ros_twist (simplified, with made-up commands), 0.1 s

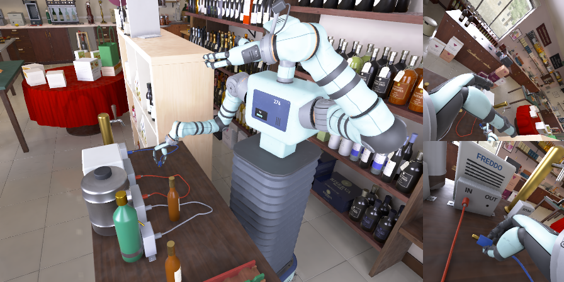R 393 -397 63, 22 21 -95, 71 -70 0, 11, tips 13 25 104, 18 49 106, 4 47 105. L 427 93 698, -17 -99 -4, -90 14 42, 81, tips 13 10 103, 18 -89 104, 3 -89 105. Base. Camera 880 604 822, -55 -67 -50, -78 63 2

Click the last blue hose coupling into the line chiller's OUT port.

right_twist: {linear: {x: 0.062, y: -0.037, z: 0.006}, angular: {x: -0.01, y: 0.05, z: -0.70}}
right_gripper: {position: 0.000}
right_thumb: {thumb_x: 0.000, thumb_y: 0.000, thumb_z: 0.000}
right_index: {index_x: 0.000, index_y: 0.000, index_z: 0.000}
right_middle: {middle_x: 0.000, middle_y: 0.000, middle_z: 0.000}
left_twist: {linear: {x: 0.000, y: 0.000, z: 0.000}, angular: {x: 0.00, y: 0.00, z: 0.00}}
left_gripper: {position: 0.081}
left_thumb: {thumb_x: 0.000, thumb_y: 0.000, thumb_z: 0.000}
left_index: {index_x: 0.000, index_y: 0.000, index_z: 0.000}
left_middle: {middle_x: 0.000, middle_y: 0.000, middle_z: 0.000}
cmd_vel: {linear: {x: 0.000, y: 0.000}, angular: {z: 0.00}}
